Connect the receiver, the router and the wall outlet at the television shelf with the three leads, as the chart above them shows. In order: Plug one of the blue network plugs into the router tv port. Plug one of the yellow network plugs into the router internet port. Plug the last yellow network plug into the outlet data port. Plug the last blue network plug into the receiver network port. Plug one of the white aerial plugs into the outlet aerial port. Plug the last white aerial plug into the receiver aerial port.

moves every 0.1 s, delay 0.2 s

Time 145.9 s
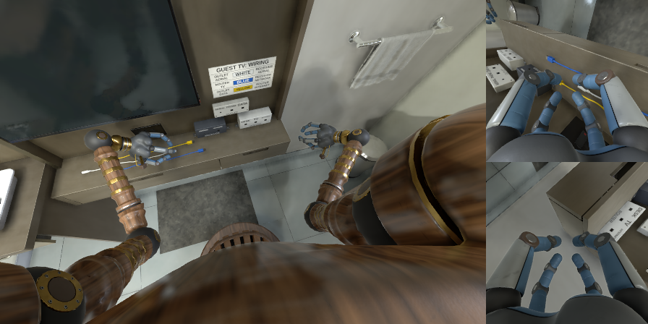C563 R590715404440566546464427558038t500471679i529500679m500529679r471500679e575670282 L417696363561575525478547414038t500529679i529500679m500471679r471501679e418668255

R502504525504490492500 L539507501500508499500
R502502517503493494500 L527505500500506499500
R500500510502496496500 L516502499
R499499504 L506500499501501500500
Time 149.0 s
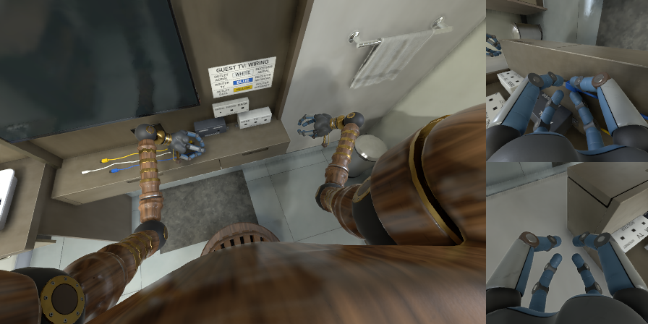C563 R590717415442570540447429547038t500471679i529500679m500529679r471500679e583665294 L443711375563576518469546417023t500521678i521500679m500478679r477498678e422667261

Lt500497499r509503496
Li496500498r509504496
Lr508506496
hold
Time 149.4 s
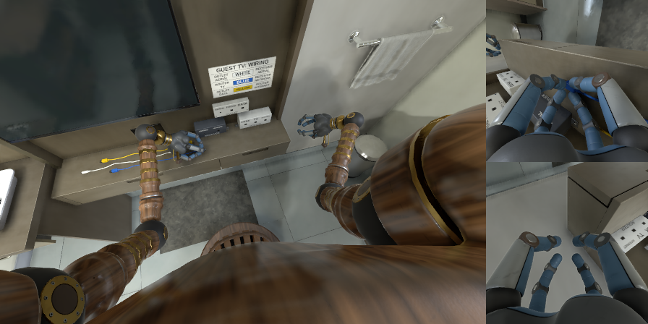C563 R590717415442570540447429547038t500471679i529500679m500529679r471500679e583665294 L443711375563576518469546417013t500519676i514500674m500486674r479496677e422667261

hold
L501498499501499500500t500495498i495500497m500505497r513506493
L502494500501497499500t500494497i493500496m500507496r515506492
L506488502500495499500i495500498m500505498r512506494
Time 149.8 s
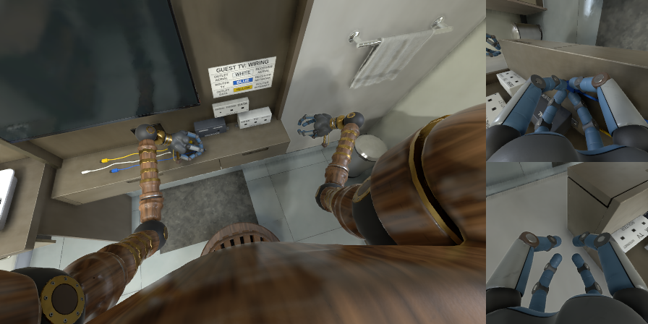C563 R590717415442570540447429547038t500471679i529500679m500529679r471500679e583665294 L443711375563576519469546417013t500520677i513500674m500487674r480497677e423668260

L510483506500493499500t500496499i502499502m501498502r505507498
L517485512501491499500t500497499i505498503m501495503r503508499
L524489518501491499500m501496502
L531494521500491499500t500495497i502499500m501499500r505507497
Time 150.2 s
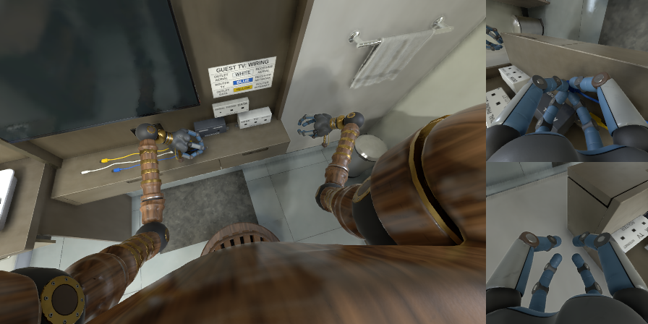C563 R590717415442570540447429547038t500471679i529500679m500529679r471500679e583665294 L447706377562575524477546414012t500521678i511501674m499489674r481496677e425668259

L537497522500491498500t500494497i498500499m500502499r508506496
L541499519501491498500t500493496i496500498m500504498r510506495
L543499516501492499500t500492496i495500497m500505497r512507494
L545498513501494499500t500491495i494500497m500506497r513507493
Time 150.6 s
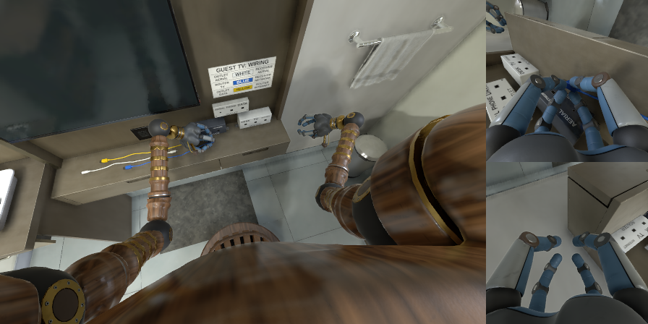C563 R590717415442571540447429547038t500471679i529500679m500529679r471500679e583665294 L462704387559574532490546412014t500521678i514500674m500487674r480498678e428668262

L545498513501496499500t500490495i494500496m501506496r514507492
L546499512501497500500r514508492e504496513
L546499511
L545498511
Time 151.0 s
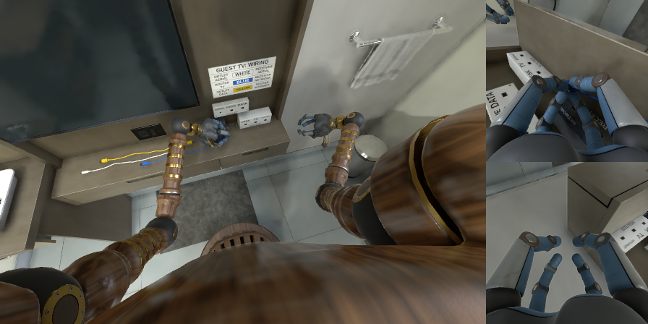C563 R590717415442571540447429547038t500471679i529500679m500529679r471500679e583665294 L482704394557573537497547412010t500520677i510502672m498491672r481497677e431667266

L544498511
L540498510501498500500
L534499507500495500500
L524499504500490500500
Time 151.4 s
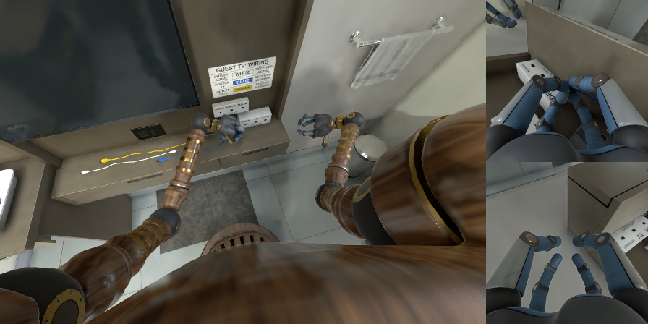C563 R590717415442571540447429547038t500471679i529500679m500529679r471500679e583665294 L504703400556573538499547412009t500520677i509502672m498491672r481497677e434664273

L516498502500486500500
L510498500500484500500t500491495r513510493
L507499500500483500500t500492496i499498500m502501500r510510495
L506499500500482501500t500496498i504498503m502496503r505508498
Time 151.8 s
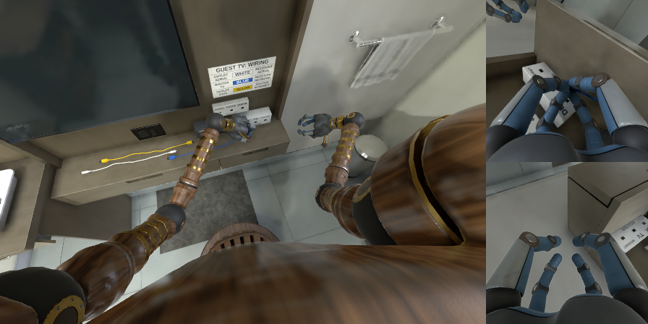C563 R590717415442571540447429547038t500471679i529500679m500529679r471500679e583665294 L511703402549574546513546412009t500520677i509502672m498491672r481497677e439664272

L506499500499481501500t500495497i502498502m502498502r507508497
L507499500499482501500t500492496i499498500m502500500r510508495
L507499500499482501500t500491495i496499497m501504497r512508493
L507499500499482500500t500490494i494499496m501506496r514508492
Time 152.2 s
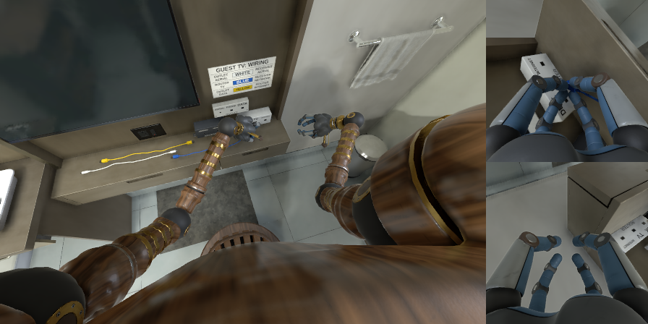C563 R590717415442570540447429547038t500471679i529500679m500529679r471500679e583665294 L514703403532575557539545419012t500520677i512501674m499489674r480498678e443665271

L507498500500482500500
L507498500500481501500
L507499501499481501500t500492496r514510493
L507499501499482501500
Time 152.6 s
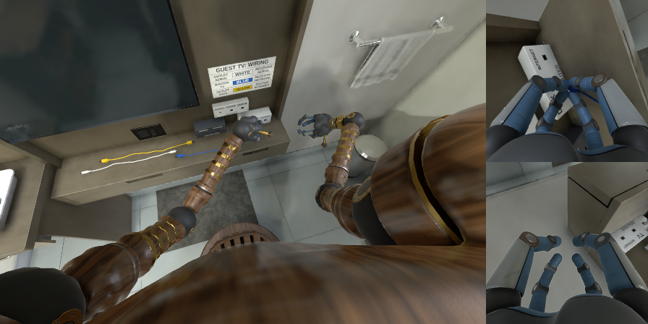C563 R590717415442571540447429547038t500471679i529500679m500529679r471500679e583665294 L516703404517576563557544431009t500519676i510502672m498491672r480497677e449664273

L506499501499482501500
L507499503499482501500
L507499504499483501500
L507500506499484500500t500490495r513511493
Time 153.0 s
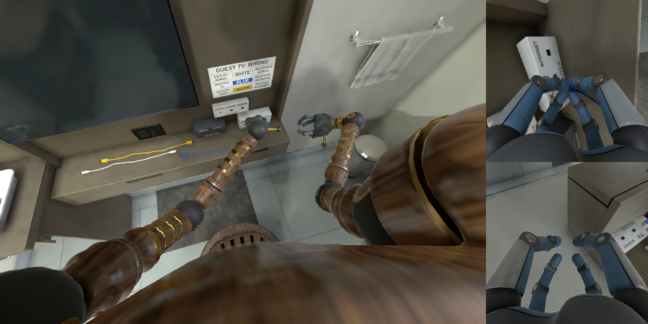C563 R590717415442571540447429547038t500471679i529500679m500529679r471500679e583665294 L519703405498577564574544448009t500520677i510502672m498491672r481497678e456660280

L507501508499486500500
L506500507499491500500
L503500504499495500500
L501499501500497500500t500493496i499498499m502501499r510510494
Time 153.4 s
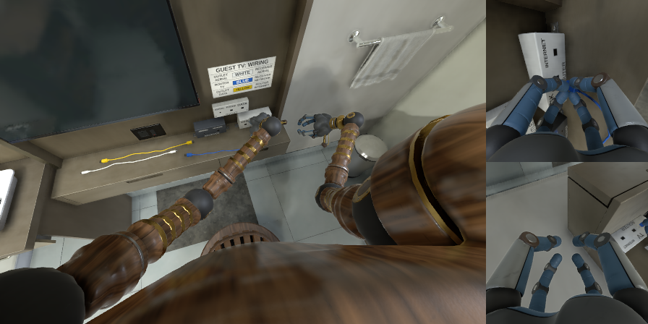C563 R590717415442571540447429547038t500471679i529500679m500529679r471500679e582665293 L522704408484578560583544466009t500519677i510502672m498491672r481497678e464653288

Lt500497498i504498502m502496502r505508497
L499498499t500498499i505498503m502495503r503507498
Lt500496498r504507498
hold
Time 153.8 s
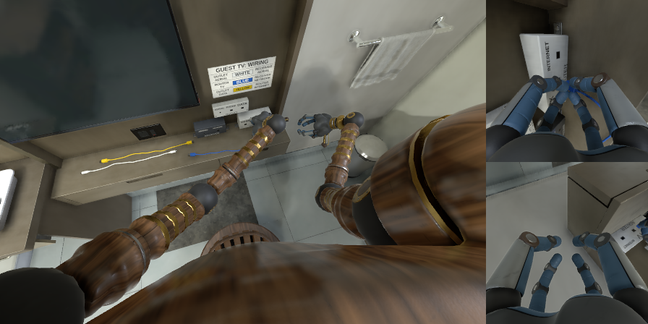C563 R590717415442570540447429547038t500471679i529500679m500529679r471500679e582665294 L522704409481578559584544469013t500521677i513501674m499488674r479498678e466652289

hold
hold
hold
L498499502502504500500
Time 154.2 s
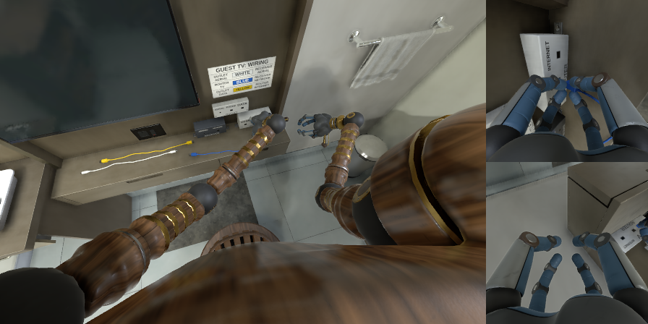C563 R590717415442570540447429547038t500471679i529500679m500529679r471500679e582665293 L522704409481578559584544469015t500521678i514500675m500486675r479498678e466652289

L496499505503507499500
L496499504502505499500r506505497
L497499503501502500500r505505497
L498498501
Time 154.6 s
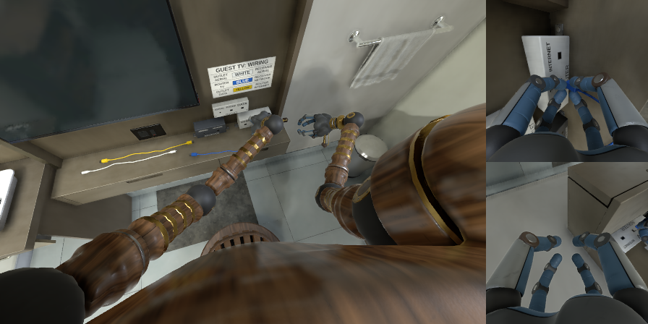C563 R590717415442570540447429547038t500471679i529500679m500529679r471500679e582665294 L521704411486577562583544465015t500521678i514500675m500486675r479498678e463654287

L497499500
hold
L498499500500498500500
L500498501500494500500
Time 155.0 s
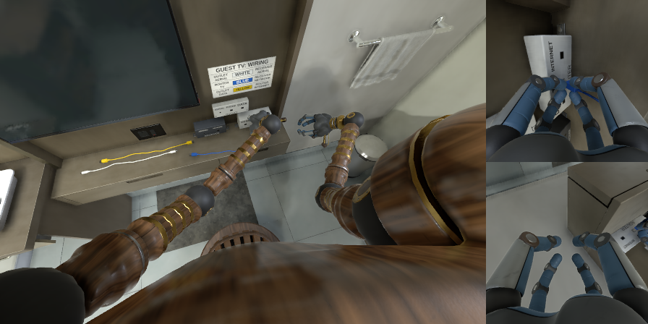C563 R590717415442570540447429547038t500471679i529500679m500529679r471500679e582665294 L520704412486577563582544464015t500521678i514500675m500486675r479498678e463654287

L502499502501492500500
L502499501501495500500t500494497i499500499m500501499r507506497
Lt501493496i497500498m500503498r510506495
Lt501492496i495500497m500505497r512506494
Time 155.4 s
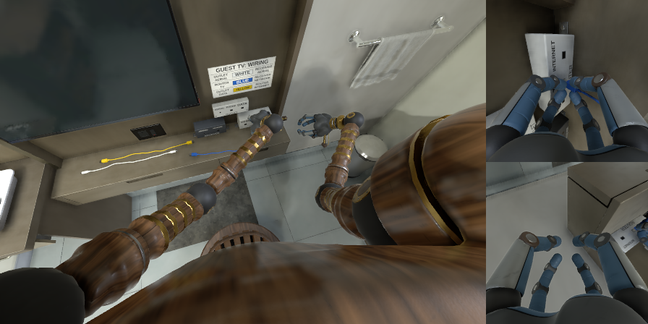C563 R590717415442570540447429547038t500471679i529500679m500529679r471500679e582665294 L521704412481576562585544471015t500521677i514500675m500486675r478499678e466651290

Li494500497m500505497r513506493
Lt501491495i494500497m500506497r515506492
L499500500502499500500t501482490i483499489m501517489r527506483
L500501500506498501500t501473481i472499477m501529477r540506470
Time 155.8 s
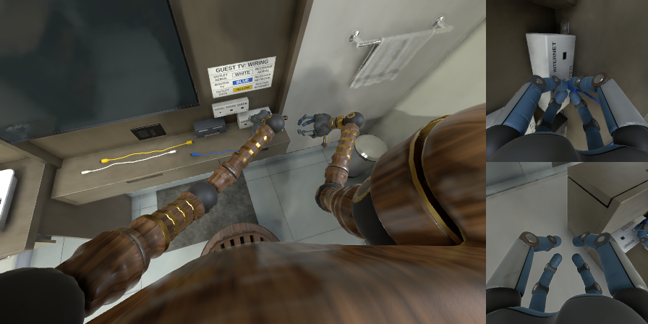C563 R590717415442570540447429547038t500471679i529500679m500529679r471500679e583665294 L521704412481576562585544471011t500520677i510501673m499490673r479498678e466651290

L500501500508497502500t501473481i472498477m502528477r541508469
L499501500509497503500t501473481
L499501501508499503500t501474481i477496480
L499501503507500502500
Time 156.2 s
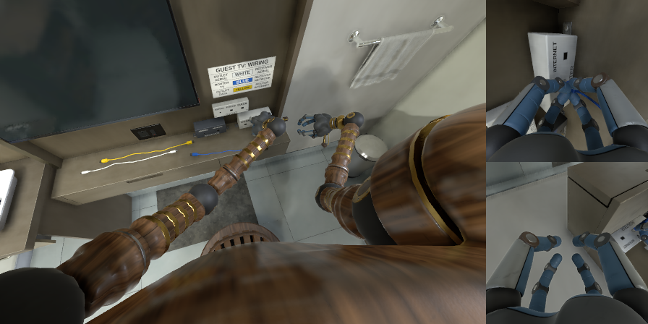C563 R590717415442570540447429547038t500471679i529500679m500529679r471500679e583665294 L521704412476569568585549479005t500518676i504504669m496494670r481496677e467652288

L498500504
L499499502502500500500
hold
hold
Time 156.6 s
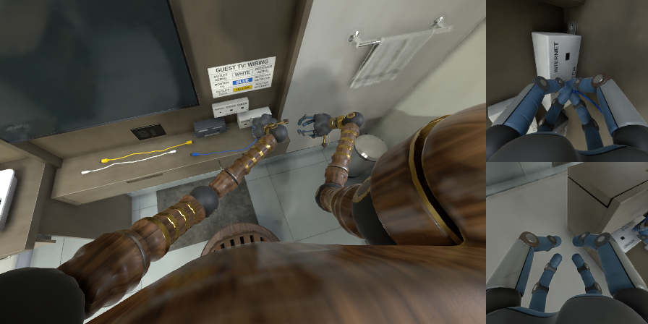C563 R590717415442570540447429547038t500471679i529500679m500529679r471500679e583665294 L521705413475565572584552482004t500518676i504504669m495494670r481496677e467653287

L498499503501501500500
L497499504
L497499506
L497499508t501474482r540510469
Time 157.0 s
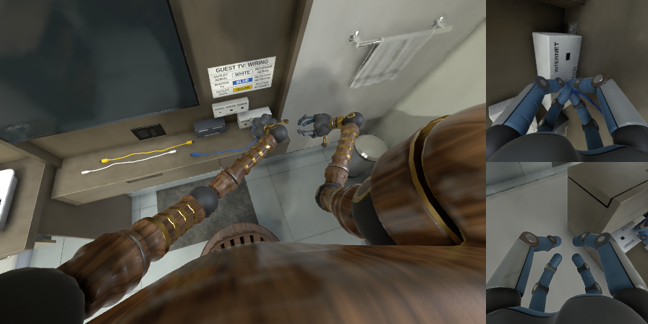C563 R590717415442570540447429547038t500471679i529500679m500529679r471500679e583665294 L521705413475565572584552482004t500518676i504504669m495494670r481496677e466653287

L496499509
L496500510r540504468
L496500510
hold
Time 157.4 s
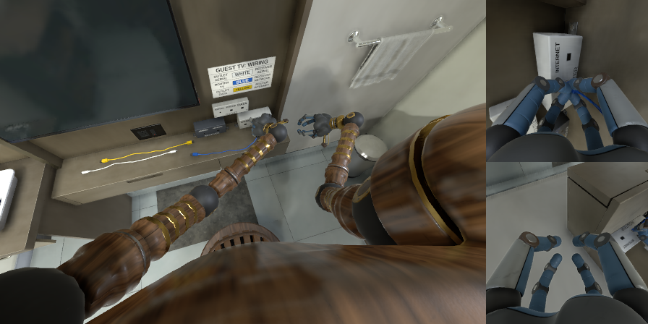C563 R590717416442570540447429547038t500471679i529500679m500529679r471500679e583665295 L521705415475565572584552482004t500518676i504504669m495494670r481496677e467652288

hold
hold
L498499502501501500500t500487492i488498491m502513490r522503486
L499499499500501500500t500499500i499500500m500501500r501500500
L499499498500500500500t500501500i501500500m500499500r499500500
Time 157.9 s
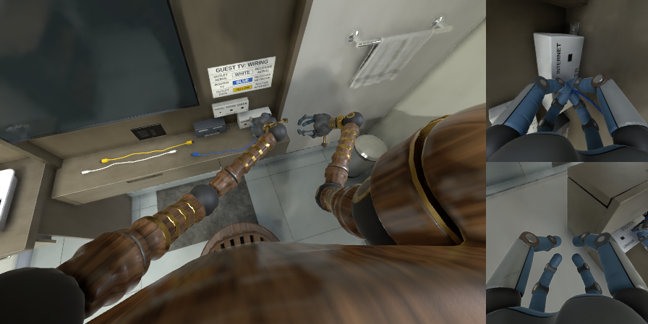C563 R590717415442570540447429547038t500471679i529500679m500529679r471500679e583665294 L521705415476565572583552481004t500518676i504504669m496494670r481495677e467652288

Lt500501500i501500500m500499500r499500500
L499500498t500502499i502500499m501498499r499501499
L500499497t500502499i502500499m501498499r499501499
L500498495t500504499i503499500m501497500r497501499
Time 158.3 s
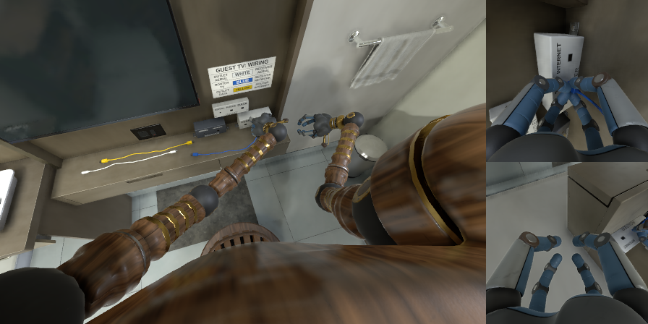C563 R590717415442570540447429547038t500471679i529500679m500529679r471500679e582665294 L521705414476565572584552482010t500521676i507505669m495491670r478495677e467653287

L501496494
L501491492t500502500e497500500
L501486490500501500500t500501501i509499504m501492503r497502501
L498481488500504500500t500502503i514498507m503488506r497503502
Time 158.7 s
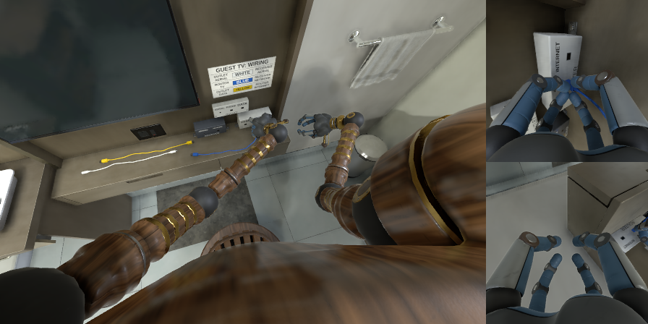C563 R590717415442570540447429547038t500471679i529500679m500529679r471500679e582665293 L522703412476565572583552481015t500524675i509504669m496489670r476496677e466654286

L495478485500507500500t500503503i515497508m503486507r497503502
L483481482500511501500t500503502i512497505m503489505r497502501
L471487481500515501500t500502501i507498503m502493503
L459495482500517501500i505499502m501496502r499501501
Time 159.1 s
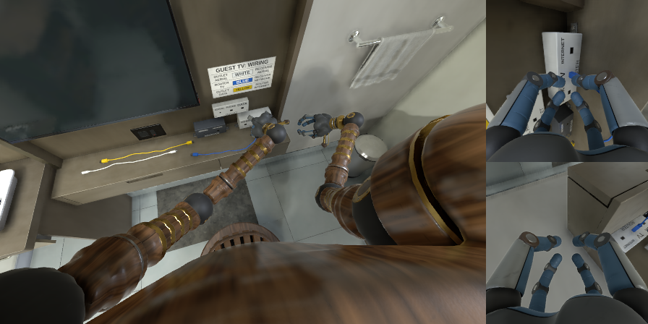C563 R590717415442570540447429547038t500471679i529500679m500529679r471500679e582665294 L519695406484565574581552472031t500527678i524501677m499476677r473499678e458660278

L450500483500517500500t500501500
L447502484500518500500
L447502485500518501500m500499500
L448502485500518501500
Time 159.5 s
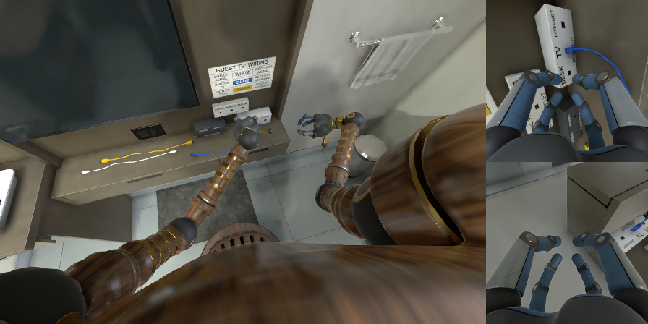C563 R590717415442570540447429547038t500471679i529500679m500529679r471500679e583665294 L500694398504566575570552451037t500528679i528500679m500472679r471500679e446670257

L449502485500518501500
L449501486500518501500
L449501486500518500500
L449501486500518500500
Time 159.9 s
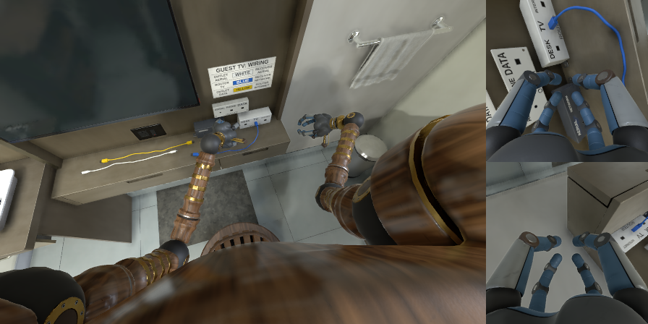C563 R590717415442570540447429547038t500471679i529500679m500529679r471500679e583665294 L478695392523566571553553433037t500528679i528500679m500471679r472500679e441673243

L450501486499519501500
L450500486499519501500
L450500486499519501500
L450501486499518500500
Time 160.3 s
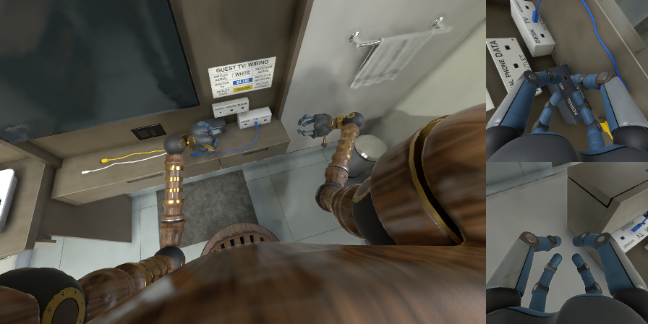C563 R590717415442570540447429547038t500471679i529500679m500529679r471500679e583665294 L454695385544566560529553420038t500528679i528500679m500471679r472500679e438673241

L449504486498518500500
L448506486498518501500
L449507486499517501500
L454508486499515501500
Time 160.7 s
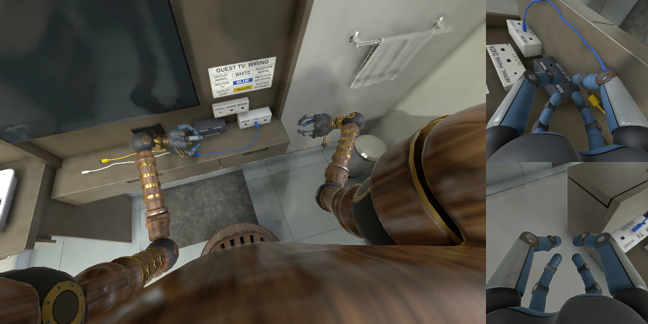C563 R590717415442570540447429547038t500471679i529500679m500529679r471500679e583665294 L435697379556567548509553416038t500528679i528500679m500471679r472500679e430671249

L460507488498513501500
L471505492498509501500
L483503495499506500500
L492501497
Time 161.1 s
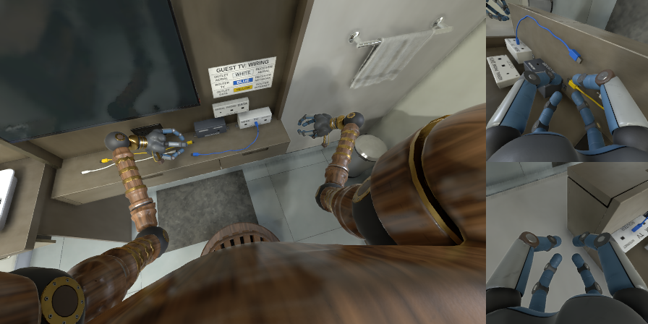C563 R591717415442571540447429547038t500471679i529500679m500529679r471500679e584665294 L419700374564568536493553415038t500528679i528500679m500471679r472500679e422668257

hold
hold
hold
hold
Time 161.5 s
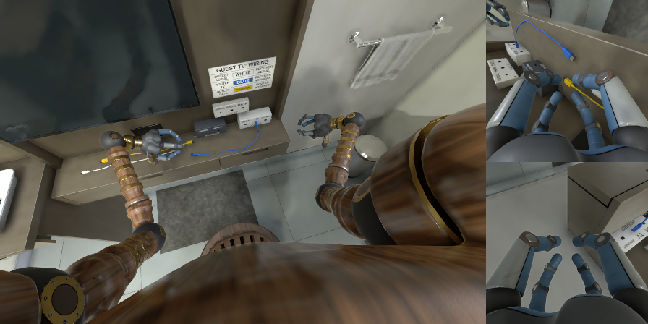C563 R590717415442570540447429547038t500471679i529500679m500529679r471500679e583665294 L417700373565568534491552415038t500528679i528500679m500471679r472500679e421668258

L501501502
L503503506
L507506513500498501500
L510508518500496501500
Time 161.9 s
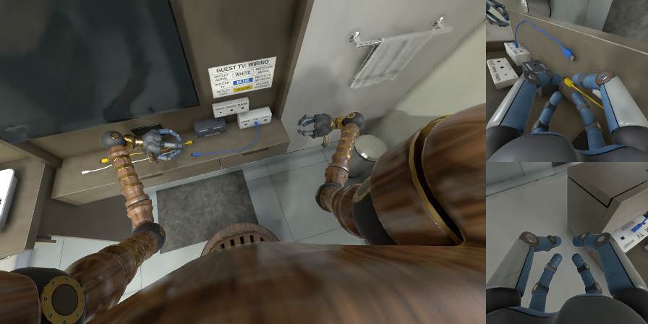C563 R590717415442570540447429547038t500471679i529500679m500529679r471500679e583665294 L418701376565568535491552415038t500528679i528500679m500471679r472500679e421667259

L512509520500496500500
L512509521500496500500
L511510518
L508510513
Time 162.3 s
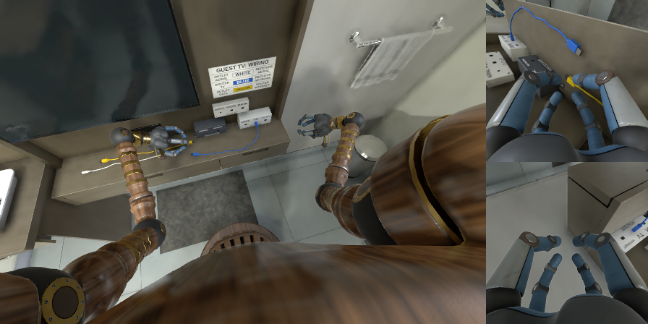C563 R590717415442571540447429547038t500471679i529500679m500529679r471500679e583665294 L423705384563568537495551414038t500528679i528500679m500471679r472500679e421666263

L505509507500501501500
L503508502500503500500
L502505500500504500500
L500503500501504500500t500498500i497500500m500502500r504500499
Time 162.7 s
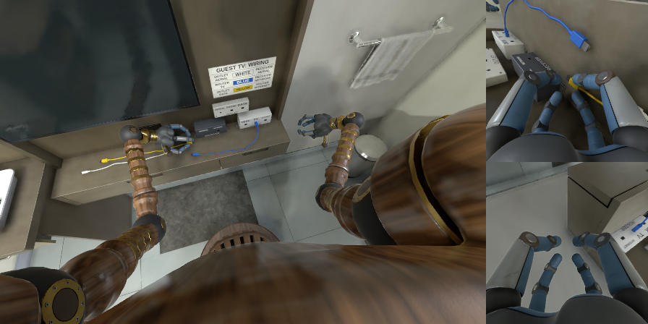C563 R590717415442570540447429547038t500471679i529500679m500529679r471500679e583665294 L426710388563569536493551414038t500528679i528500679m500471679r472500679e420665266

L500503499t500496501i495500500m500508501r506500500
L500504499t500497501m500504500
L500505499t500497501i495500500m500505500r505501500
L500505499t500503501i495500500m500505500r499501500
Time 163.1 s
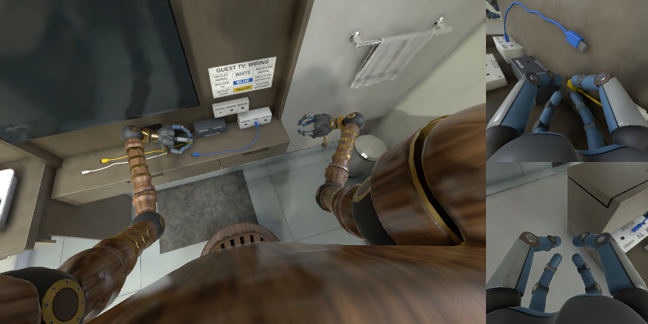C563 R590717415442570540447429547038t500471679i529500679m500529679r471500679e583665294 L426711388564568534490552415027t500523678i525500679m500476679r477499679e420664268

L500505499t500501500i496500498m500505498r504502498
Lt500498499i493500496m500508496r508503496
Lt500497498i492500494m500509494r510504495
L500503499t500497499i494500496
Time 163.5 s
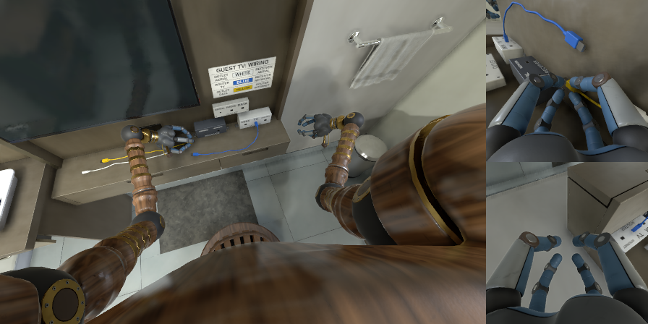C563 R590717415442570540447429547038t500471679i529500679m500529679r471500679e583665294 L426711389564568534490552415017t500520676i518500677m500483677r479496678e419664268

Li497500498m500504498r509506496
hold
hold
hold
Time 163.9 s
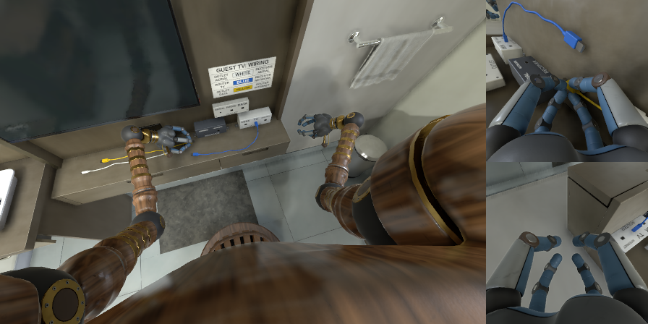C563 R590717415442570540447429547038t500471679i529500679m500529679r471500679e583665294 L426712388564569534490551415012t500519676i514500674m500488674r480496678e420665268

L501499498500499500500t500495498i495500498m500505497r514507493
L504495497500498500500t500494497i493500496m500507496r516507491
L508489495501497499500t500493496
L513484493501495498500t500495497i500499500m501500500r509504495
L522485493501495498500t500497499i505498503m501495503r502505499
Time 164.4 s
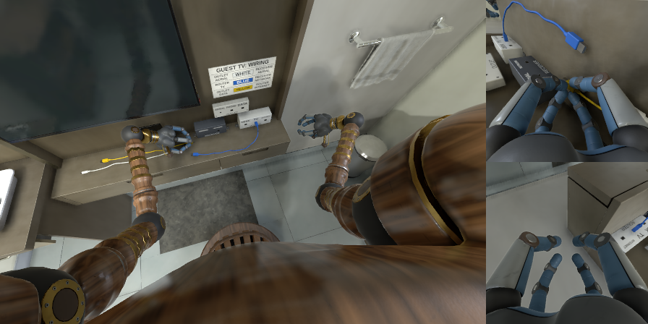C563 R590717415442571540447429547038t500471679i529500679m500529679r471500679e583665294 L427710387564569535492551415010t500520677i511501672m499491672r483496676e421666265

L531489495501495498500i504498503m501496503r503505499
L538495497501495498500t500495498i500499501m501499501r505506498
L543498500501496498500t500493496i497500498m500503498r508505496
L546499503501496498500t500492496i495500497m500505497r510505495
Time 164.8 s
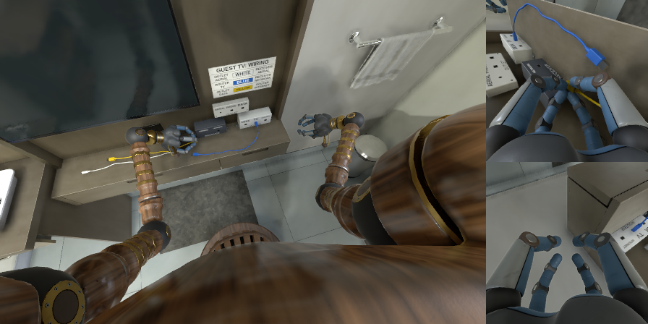C563 R590717415442570540447429547038t500471679i529500679m500529679r471500679e583665294 L438705386562567541500552415015t500521678i514500675m500487675r482496677e428669257

L546500505501496498500t500496498i501500500m500499500r504505498
L545499508501496498500t500495498i500499501m500500501r506506498
L545500510501496498500t500494497i499499500m500501500r507506497
L545499511501497498500t500492496i496500498m500504498r510506495
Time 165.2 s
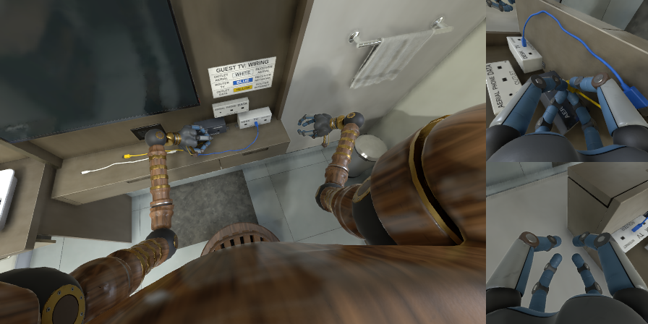C563 R590717415442570540447429547038t500471679i529500679m500529679r471500679e583665294 L459705388561565545506553415013t500521677i513501674m500489674r482495676e433671254

L545499511501498499500t500491495i494500496m500506496r511506494
L544499511t500490495i494500496m501507496r513506493
L544499511
L544498511t500490495i495499497r513507493
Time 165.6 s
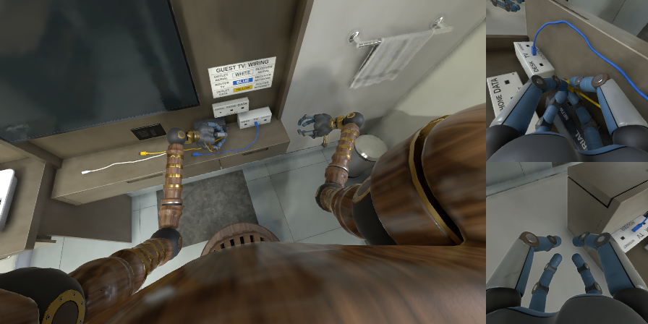C563 R590717415442571540447429547038t500471679i529500679m500529679r471500679e583665294 L479705394561564548511553416010t500520677i511501673m499490673r483495677e436670256

L544497511
L544495511
L543492511
L542491511500499500500e505492522
